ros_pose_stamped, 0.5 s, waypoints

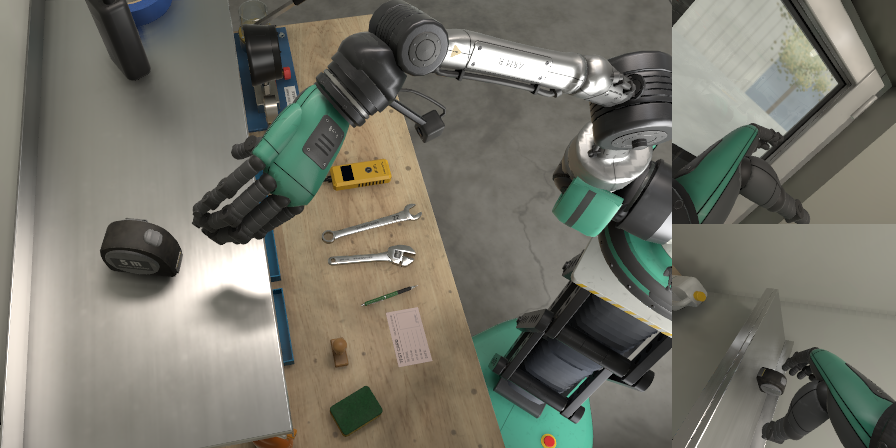R 492 -528 76, 37 -73 -57, 89 45 0, 80, tips 15 -1 124, 21 94 126, 4 94 125, -12 95 122, -28 96 107. L 327 236 62, 91 -41 -2, -41 -90 -14, 96, tips 15 12 123, 21 -106 124, 4 -106 125, -13 -107 122, -28 -104 102. Camera 696 -276 587, -40 -25 -88, -56 83 2
right_pose: {position: {x: 0.4920, y: -0.5278, z: 0.0764}, orientation: {x: 0.466, y: 0.755, z: -0.241, w: 0.394}}
right_gripper: {position: 0.0799}
right_thumb: {thumb_x: 0.0149, thumb_y: -0.0008, thumb_z: 0.1245}
right_index: {index_x: 0.0210, index_y: 0.0939, index_z: 0.1258}
right_middle: {middle_x: 0.0040, middle_y: 0.0943, middle_z: 0.1254}
right_ring: {ring_x: -0.0125, ring_y: 0.0951, ring_z: 0.1217}
right_little: {little_x: -0.0280, little_y: 0.0957, little_z: 0.1066}
left_pose: {position: {x: 0.3274, y: 0.2357, z: 0.0623}, orientation: {x: 0.685, y: -0.198, z: 0.694, w: 0.100}}
left_gripper: {position: 0.0960}
left_thumb: {thumb_x: 0.0150, thumb_y: 0.0120, thumb_z: 0.1231}
left_index: {index_x: 0.0211, index_y: -0.1056, index_z: 0.1242}
left_middle: {middle_x: 0.0040, middle_y: -0.1062, middle_z: 0.1253}
left_ring: {ring_x: -0.0126, ring_y: -0.1069, ring_z: 0.1215}
left_little: {little_x: -0.0282, little_y: -0.1044, little_z: 0.1022}

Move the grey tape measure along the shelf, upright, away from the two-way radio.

right_pose: {position: {x: 0.5221, y: -0.5305, z: 0.0597}, orientation: {x: 0.462, y: 0.757, z: -0.239, w: 0.395}}
right_gripper: {position: 0.0691}
right_thumb: {thumb_x: 0.0149, thumb_y: 0.0032, thumb_z: 0.1245}
right_index: {index_x: 0.0210, index_y: 0.0856, index_z: 0.1258}
right_middle: {middle_x: 0.0040, middle_y: 0.0893, middle_z: 0.1253}
right_ring: {ring_x: -0.0125, ring_y: 0.0901, ring_z: 0.1217}
right_little: {little_x: -0.0270, little_y: 0.0877, little_z: 0.1096}
left_pose: {position: {x: 0.3274, y: 0.2361, z: 0.0621}, orientation: {x: 0.685, y: -0.198, z: 0.694, w: 0.100}}
